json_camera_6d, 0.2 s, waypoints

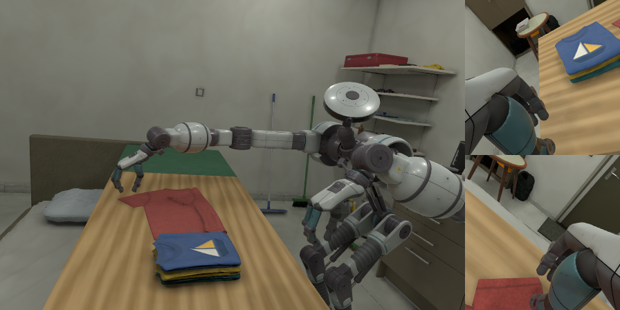R -449 141 1372, -13 97 22, -92 -4 -39, 33, tips 21 31 153, 30 84 154, 6 84 155. L 242 223 878, -10 97 22, 88 -2 47, 32, tips 21 -32 153, 30 -85 155, 6 -85 154. Base. Camera 551, 11 -97 -22
{"right": {"position": [-0.449, 0.141, 1.372], "rotation": [0.366, 0.253, -0.895, -0.921, -0.041, -0.388], "gripper": 0.033, "thumb": [0.021, 0.031, 0.153], "index": [0.030, 0.084, 0.154], "middle": [0.006, 0.084, 0.155]}, "left": {"position": [0.242, 0.223, 0.878], "rotation": [-0.458, -0.243, 0.855, 0.884, -0.019, 0.468], "gripper": 0.032, "thumb": [0.021, -0.032, 0.153], "index": [0.030, -0.085, 0.155], "middle": [0.006, -0.085, 0.154]}, "base": [0.000, 0.000, 0.000]}

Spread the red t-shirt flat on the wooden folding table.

{"right": {"position": [-0.449, 0.141, 1.372], "rotation": [0.366, 0.253, -0.895, -0.921, -0.041, -0.388], "gripper": 0.033, "thumb": [0.021, 0.031, 0.153], "index": [0.030, 0.085, 0.154], "middle": [0.006, 0.085, 0.155]}, "left": {"position": [0.230, 0.219, 0.894], "rotation": [-0.419, -0.250, 0.873, 0.902, -0.003, 0.432], "gripper": 0.032, "thumb": [0.021, -0.032, 0.153], "index": [0.030, -0.085, 0.155], "middle": [0.006, -0.085, 0.154]}, "base": [0.000, 0.000, 0.000]}
